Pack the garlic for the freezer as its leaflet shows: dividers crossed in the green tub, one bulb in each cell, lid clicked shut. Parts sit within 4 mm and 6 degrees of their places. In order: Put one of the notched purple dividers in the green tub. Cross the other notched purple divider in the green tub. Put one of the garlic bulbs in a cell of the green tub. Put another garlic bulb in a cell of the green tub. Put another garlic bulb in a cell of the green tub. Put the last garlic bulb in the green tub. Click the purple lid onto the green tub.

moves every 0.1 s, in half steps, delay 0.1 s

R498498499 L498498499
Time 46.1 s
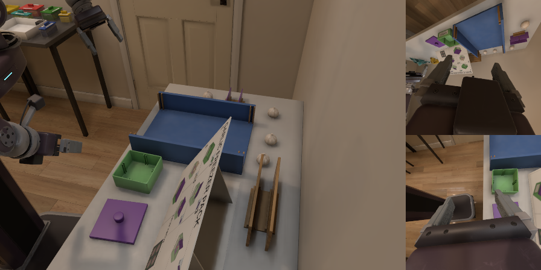C542 R411629383506573568599503488094e393520348 L421614489551573455576487564094e376507497

B500502497
B502507490
B504514480
B506522469
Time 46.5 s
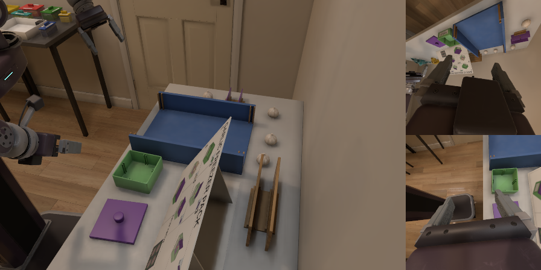C542 R411629382507573568599503486094e393520348 L423613488550573454577487562094e377507497

B508529459
B510535450
B512541442
B514546435
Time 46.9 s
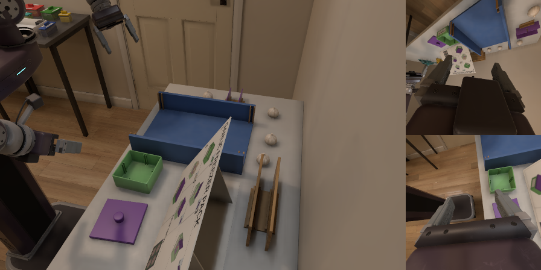C542 R411629384516573566596503474094e389520352 L437613488544573448584487552094e391507502

B516550428
B517553423
B518556420
B518557418
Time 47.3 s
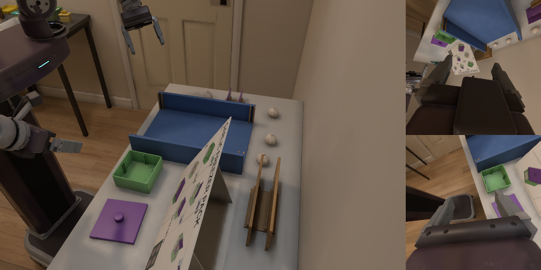C542 R413629387529573562589503454094e384520359 L460613482531573440593487533094e416507506

B519558417
R498500499 B519557417
B518556419
B517554422
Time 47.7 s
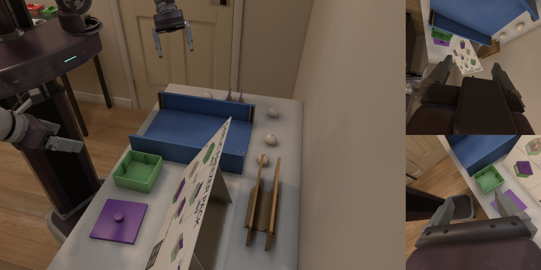C542 R415629389543573553575503434094e380520369 L483614471516573434599487510094e447507504

B516551427
B514546433
B512541440
B511536448
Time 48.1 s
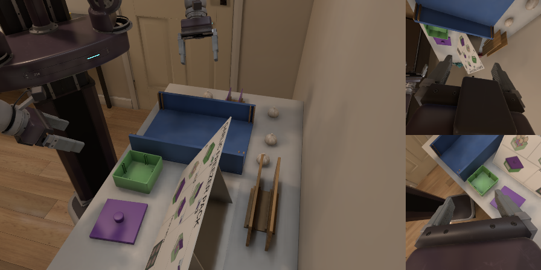C542 R417629391553573543560503420094e379520379 L501614456502573432599487489094e472507496

B509530457
B506524467
B504516477
B502509488
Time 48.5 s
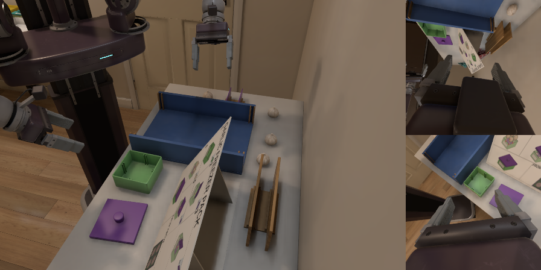C542 R418629391558573536550504413094e379520384 L510614447494573432597487478094e487506489

hold
hold
hold
hold
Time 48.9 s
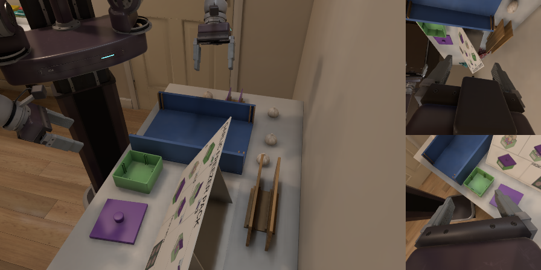C542 R418629391558573535549503413094e379520385 L510613446493573432596487476094e489506487

hold
L507520521509498496460
L515544546522496491460
L523570570536496487460
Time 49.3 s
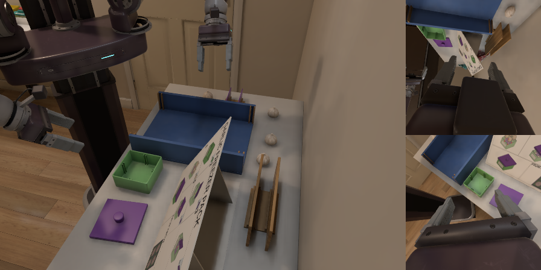C542 R418629391558573535549503413094e379520386 L511617448495576435596486477061e490507488

L529586586545494482476
L535596596551492483500
L533596599554492486500
L532594601556494490500
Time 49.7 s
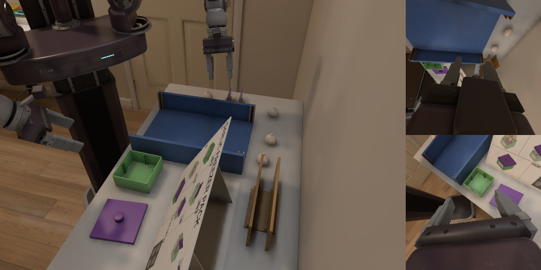C542 R418629391558573535549503413094e379520386 L518635466506592462596484476054e496513489

L530592602557494493500
L531590600553492497500
L528588597547492499500
L524580586545494500500
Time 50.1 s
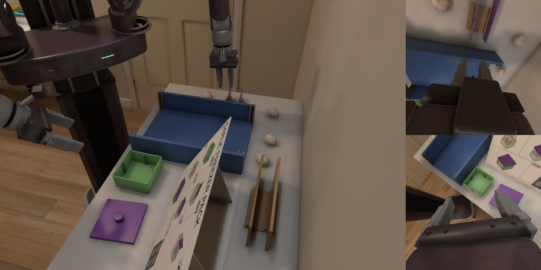C542 R418629391558573535549503413094e379520386 L525655486510600497596490475030e503528488

L519570570544500502500
L513550546538504501500
L506532528529506501500
L501514512516504499500
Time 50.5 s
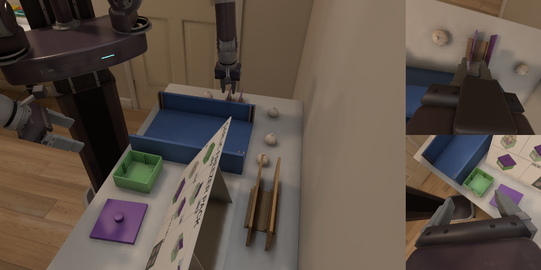C542 R418629391558573535549503413094e379520386 L529669499508597524596499473030e510544486

hold
hold
hold
L499498502
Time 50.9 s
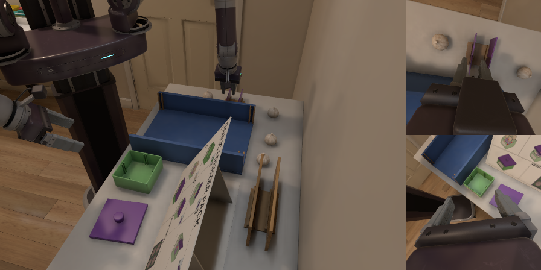C542 R418629391558573535549503413094e379520386 L529670499508595529596500472030e510547484

hold
hold
L496496503
hold
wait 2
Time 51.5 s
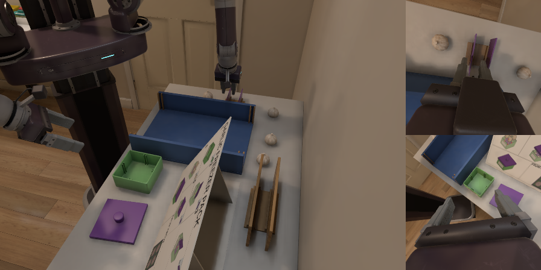C542 R418629391558573535549503413094e379520386 L529670500509595529596500472030e510547485

L498512508
L496526516
L496534521
L498532517
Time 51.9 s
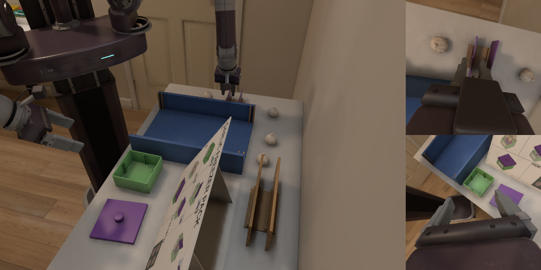C542 R418629391558573535549503413094e379520386 L528674502508595529596500472030e510549486

L498528513
L500522509
L500512504
L499502502
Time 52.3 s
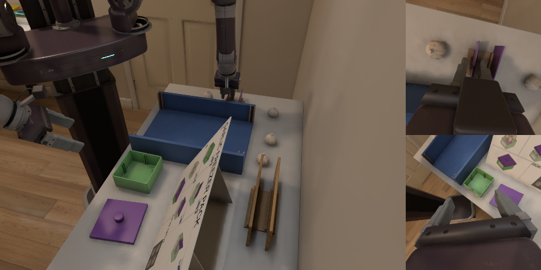C542 R418629391558573535549503413094e379520386 L529680504508595529596500472030e511556488

hold
L497498501
L497498501500502500470
hold
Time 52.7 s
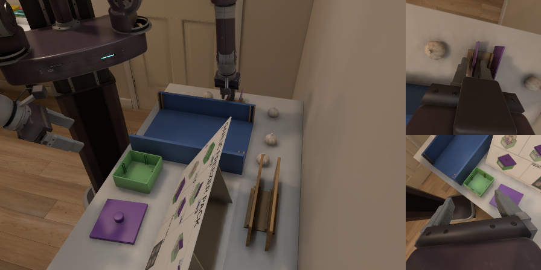C542 R418629391558573535549503413094e379520386 L529680504508595529596500472028e511556488

L497498501500500500500
hold
L497496501
L497478501
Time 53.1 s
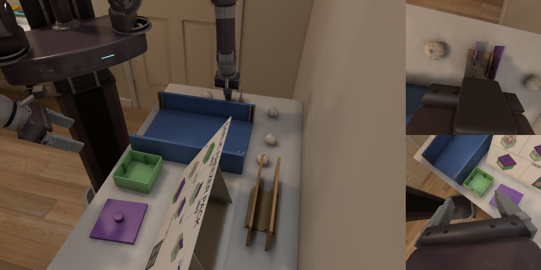C542 R418629391558573535549503413094e379520386 L529680504509595529596500471002e511556488

L498456499
L498426495
L496404485501504498500
L496404458504528496500
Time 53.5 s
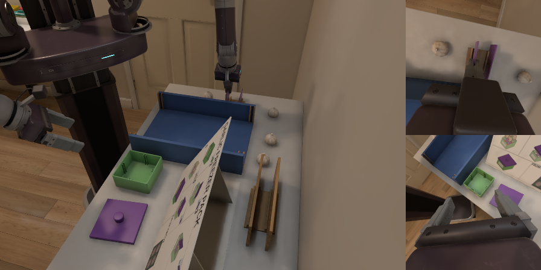C542 R418629391558573535549503413094e379520386 L529669503509595528596499471002e510548488

Re498500499 L497420429508554493500e438434449
L497436411509570491500
L496444404507574490500
L498446401505576489500
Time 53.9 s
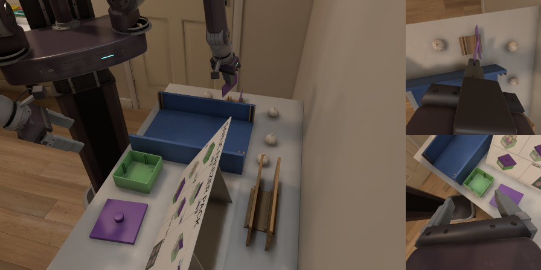C542 R418629391558573535549504413094e379520385 L529653488526593527577497436002e498533479

L499446399504576487500
L497446398504576487500
L495446397504576488500
L492450395502576487500
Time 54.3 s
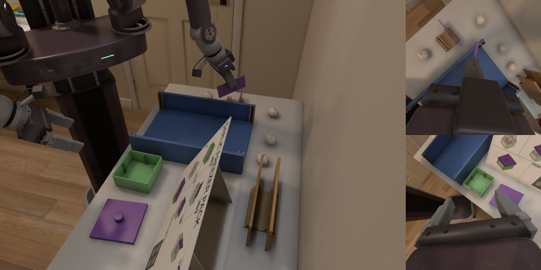C542 R418629391558573535549503413094e379520386 L528642467545589511532495405002e484526472

L485454396502576487500
L478458400501576485500e452486503
L472464403499576484500e466488501
L461474407498576486500e479492498
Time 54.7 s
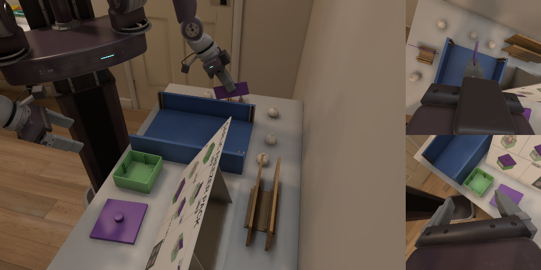C542 R418629391558573535549503413094e379520386 L525633446553584486479497402002e473521471

Re501500498 L451482411499576488500e493490487
Re499500502 L431494410501574494500e504488470
L413506410504570502500e501496462
L396522417508566506500e491506460
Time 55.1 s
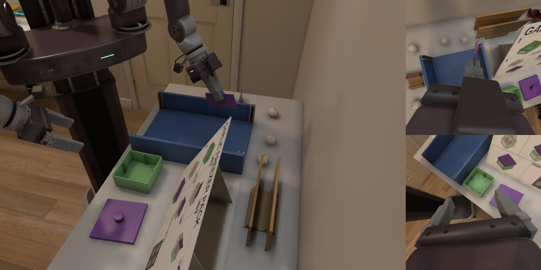C542 R418629391558573535549503413094e379520385 L513631428544581461432501426002e471519467

L383534430510564507500e486516455
L375546447510560507500e485526450
L374554457510558507500
L375560464510558507500
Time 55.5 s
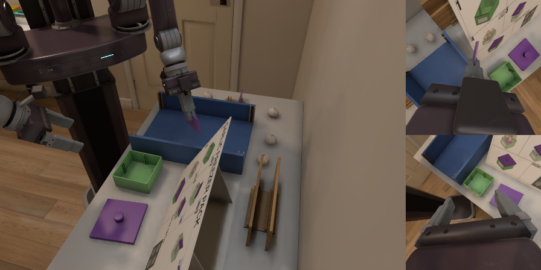C542 R418629391558573535549503413094e379519385 L490639414522586453408503462002e468521458

L377560470511558505500
L375562473511558505500
L378560475510556503500
L390556479508550502500
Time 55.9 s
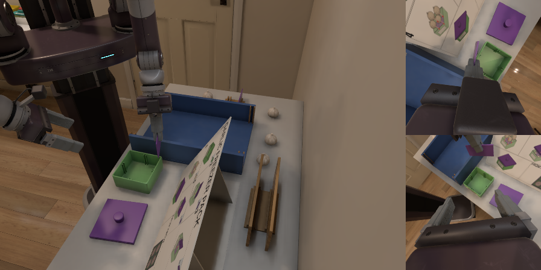C542 R418629391558573535549503413094e379519386 L465652408501590456400502502002e462530446

L408552483508542502500
L437546491505532503500
L464536496505520503500
L485520499504510502500
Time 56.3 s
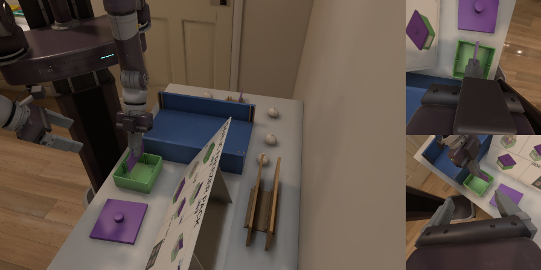C542 R418629391558573535549503413094e379519386 L448662404489592463404500528002e454539437

L495508502
hold
hold
L504494509498500499500
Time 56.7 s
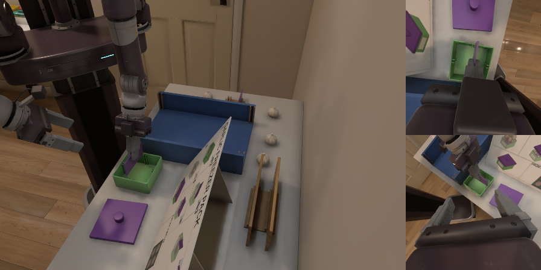C542 R418629391558573535549503413094e379519386 L447664404488593464405500531002e453542435

L507492513
L505502512498502499500
L502512505
L501516503
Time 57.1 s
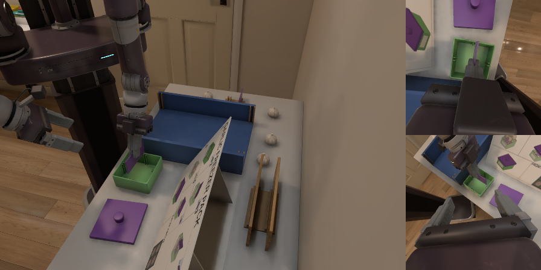C542 R418629391558573535549503413094e379519385 L448664406488592463405500532002e454542436

L499514502501500498500
L500510504504498497500
L500508504505498498500
L499510502508500497500
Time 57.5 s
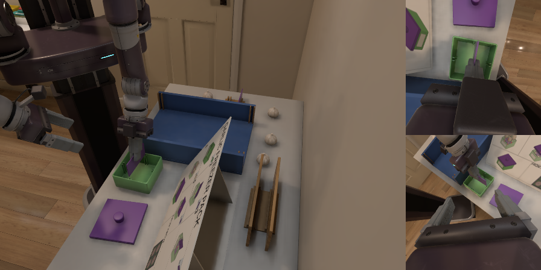C542 R418629391558573535549503413094e379519385 L448667406489593465405501531002e453545435

L499514502511500496500
L500518500508500497500
L498524499
L500530500
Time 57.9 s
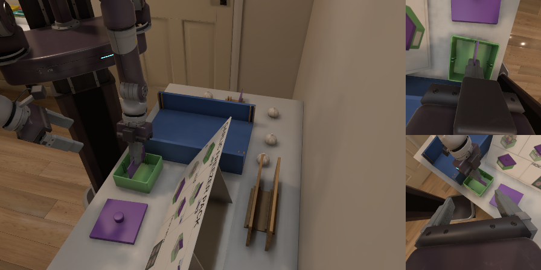C542 R418629391558573535549503413094e379519385 L448671406491595470405501531002e452547432

L500532500500500500500
L501530503
L501524503
L501516503500500500500
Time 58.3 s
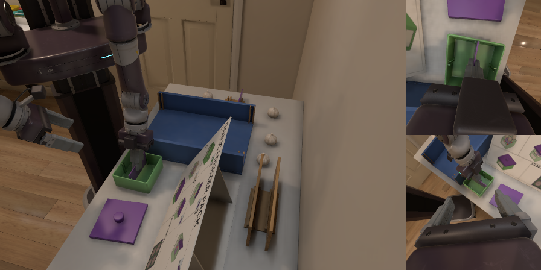C542 R418629391558573535549503413094e379519386 L448678406491595471405500531002e452553430

L499510502
hold
hold
hold
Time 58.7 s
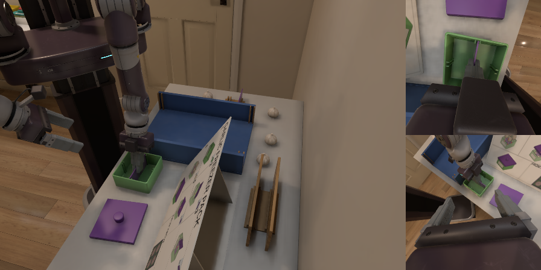C542 R418629391558573535549503413094e379519386 L448680405491595471405500531002e453556430

L499498502500500500528
hold
hold
hold
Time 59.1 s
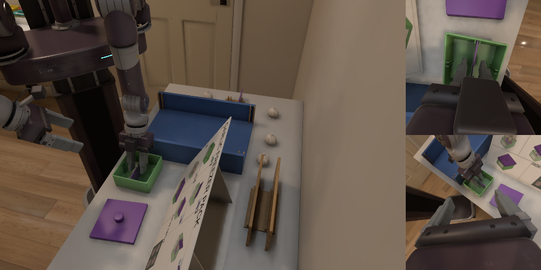C542 R418629391558573535549503413094e379519385 L448680405491595471405500531030e452556430

R493498492500504500500 L501484503
R483498471500512500500 L504458502
R472498453500520500500 L521438508500488500500
R465498440500524500500 L550430516500466500500
R466500443500522500500 L580428524500446500500
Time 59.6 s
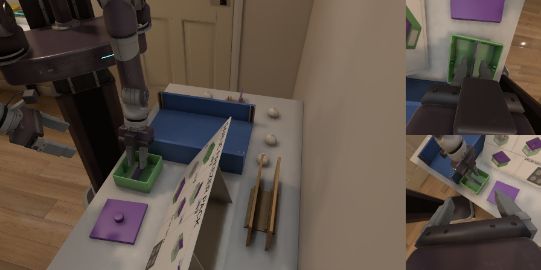C542 R415629386561573531542504409094e375520384 L450672406492595471404500528030e453549432

R475500456499516502500 L598430531500434500500
R486500475497510501500 L606434535500426500500
R496498491 L609434536502424501500
L609434536502424501500
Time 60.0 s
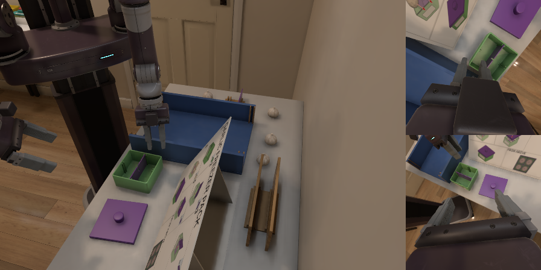C542 R409629376564573523530504405094e369521382 L468658411505595469401500485030e462535441

L610434539501424498500
L608438543501424498500
L605446550501424498500
L601458557501424498500
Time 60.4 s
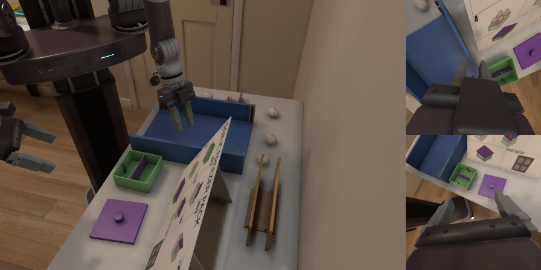C542 R409629375564573523530503405094e369521382 L490644419519595476423499436030e469523450

L595470565503422499500
L587482572503422499500
L581494580501424498500
L573506588501424498500
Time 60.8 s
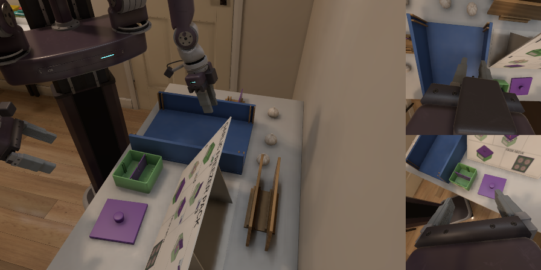C542 R409629375564573523530503405094e369521382 L510637431528595490468499405030e480515452

L564518592501424498500
L557530597501424498500
L549542603501424498500
L542550608502424501500
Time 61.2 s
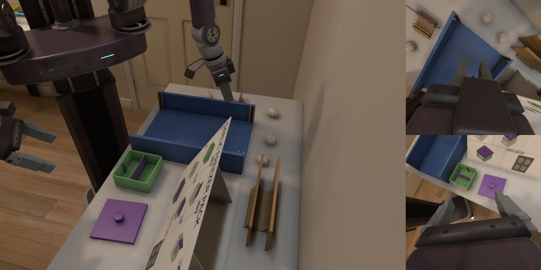C542 R409629375564573523530503405094e369521382 L524641449529595506521499402030e492518456

L539558611502424501500
L536562612501426498500
L533564613501428498500
L529562604501434498500
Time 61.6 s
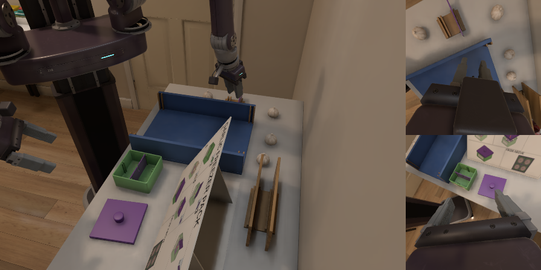C542 R409629375564573523530503405094e369521382 L532653471521596520569500427030e506529465

L523560588501442498500
L517552564501454498500
L510540538501464498500
L504526520501478498500
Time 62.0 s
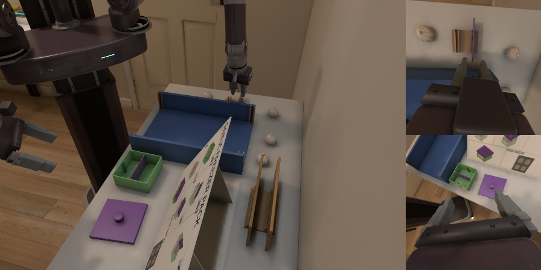C542 R409629376564573523530503405094e369521382 L537665489511596527592500462030e517542476

L501510507501490498500
hold
L499498502
hold
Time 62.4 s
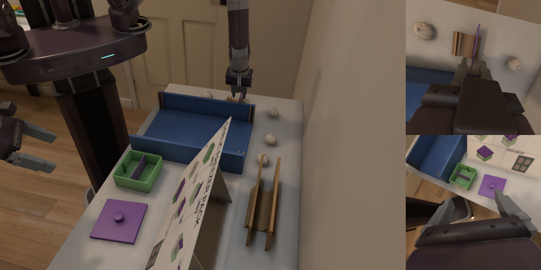C542 R409629375564573523530503405094e369521382 L538669491509595529596500471030e519546477

hold
hold
R496498503
hold
hold
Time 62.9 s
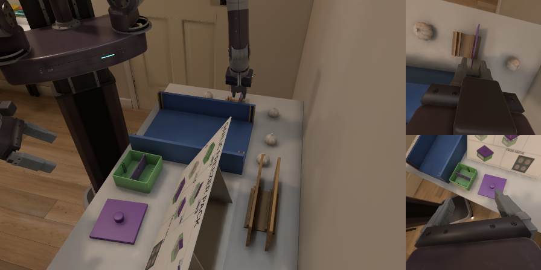C542 R409629376564573523530503405094e369521382 L538669491509595529596500471030e519546477

R497498501
hold
L497500501
L498512504
L499526506
L500534509499500502500
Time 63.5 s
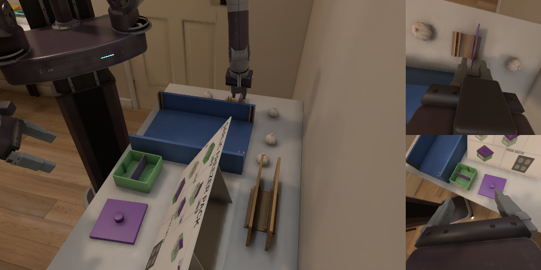C542 R409629376564573523530503405094e369521382 L538671492509595529596500471030e519547478

L502534510
L502528510
L498522508
L500512504
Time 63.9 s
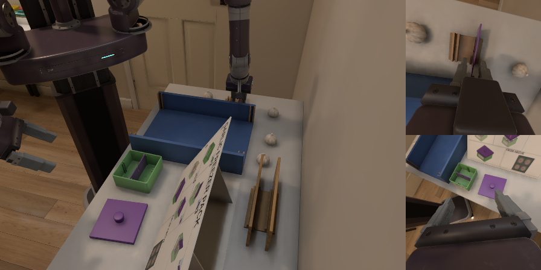C542 R409629376564573523530503405094e369521382 L539678494508595529596501471030e521554479

hold
hold
hold
hold
L497498501500500500470
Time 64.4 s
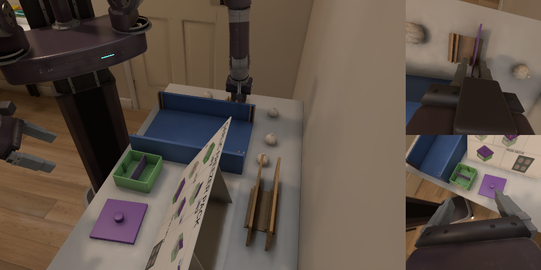C542 R409629376564573523530503405094e369521382 L539679494508595529596501471030e521556479

hold
hold
hold
L497494501
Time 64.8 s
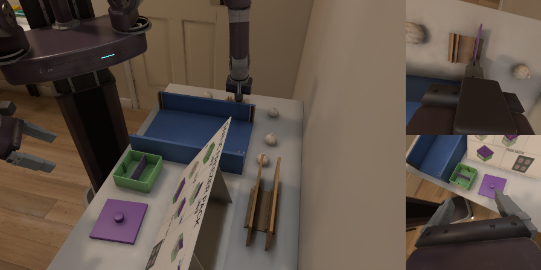C542 R409629376564573523530503405094e369521382 L539679494508595529596501471002e521556479

L497476501
L497454501
L496424496
L490402484500502500500
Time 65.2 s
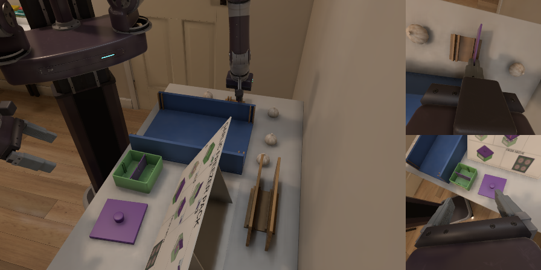C542 R409629376564573523530503405094e369521382 L539673494508596528596500471002e520551479

L479400452500512500500
L469410420503522499500
L461422398504530500500
L458430392502536501500
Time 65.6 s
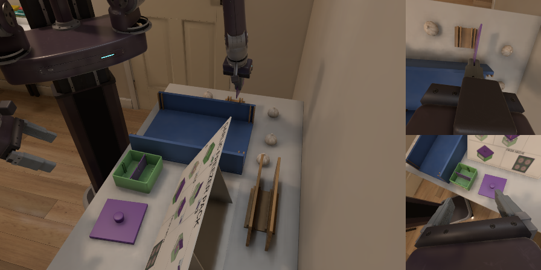C542 R409629376564573523530503405094e369521382 L535653482513595528592499461002e512533472

L459432390502538501500
L457434389502538501500
L452438389500538500500
L445444390500538500500
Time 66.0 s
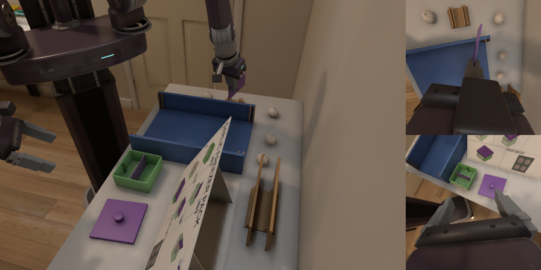C542 R409629375564573523530503405094e369521382 L527639458521594526578500437002e498520458

L431456392500540500500
L418472396502542501500
L405490404500544500500
L395504414500544500500
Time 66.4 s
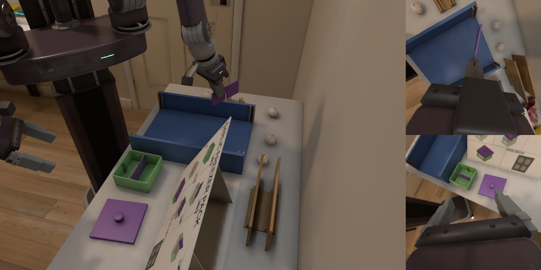C542 R409629375564573523530503405094e369521382 L513631436529594520556500417002e481513447

L388520429500544500500
L384536440500542500500
L381548452500542500500
L379556460500544500500
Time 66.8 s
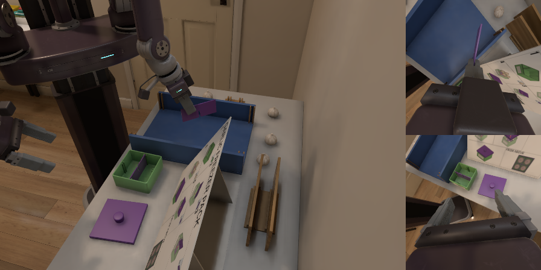C542 R409629375564573523530503405094e369521382 L490636421535593510529500404002e465515436

L380560467499544502500
L381562470499544502500
L380562472499544502500
L383562471498542499500
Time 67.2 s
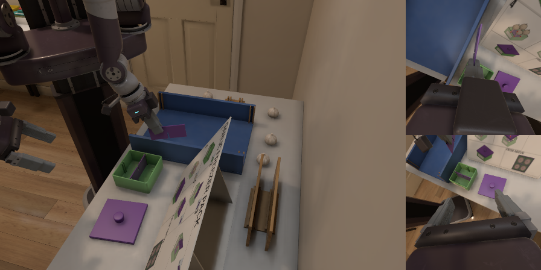C542 R409629375564573523530503405094e369521382 L466648414538593500498501400002e446525427

L394558474498538499500
L410554480499532502500
L437546487499522502500
L464538491499512502500
